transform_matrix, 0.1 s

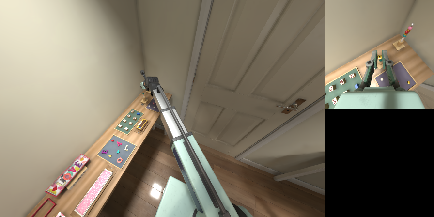R 645 678 1013, 39 67 -63, 86 -50 0, 12. Camera 27 203 1569, 61 28 -74, 42 -91 0
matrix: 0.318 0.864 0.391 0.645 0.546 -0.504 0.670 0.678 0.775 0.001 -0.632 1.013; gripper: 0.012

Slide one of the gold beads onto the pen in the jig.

matrix: 0.317 0.864 0.391 0.648 0.546 -0.504 0.670 0.684 0.776 0.001 -0.631 1.013; gripper: 0.008
